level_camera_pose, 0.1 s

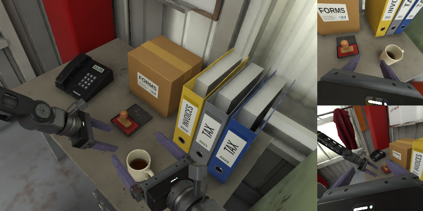R -18 474 274, -56 26 79, 82 6 57, 110. L -127 683 435, 64 73 22, 32 1 -95, 73. Camera 1486, 4 75 65, 100 -5 0
R495619319444526579582506557110 L468671359564573522532501405073

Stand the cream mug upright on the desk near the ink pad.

R496619319444526579582506557110 L473669348566574512517501402106
